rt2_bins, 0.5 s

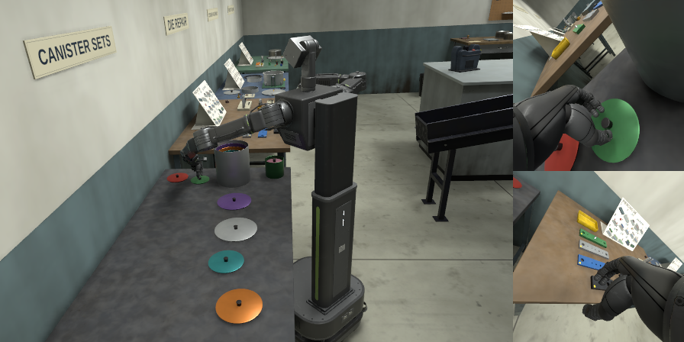R 527 -377 273, 0 0 -100, 97 25 0, 44, tips 13 11 104, 20 67 105, 5 68 105, -9 34 55, -18 32 50. L 602 278 33, 0 0 -100, -71 71 0, 31, tips 13 -17 105, 19 -61 106, 5 -61 105, -9 -34 56, -18 -33 50. Base. Camera -1083 1244 908, 71 -58 -41, -65 -76 -5

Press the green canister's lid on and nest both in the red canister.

0 128 128 128 128 128 128 116 128 128 128 128 128 128 128 128 128 128 128 128 128 128 128 128 128 123 128 128 128 213 128 123 128 128 135 128 128 134 128 128 128 128 128 128 128 128 128 128
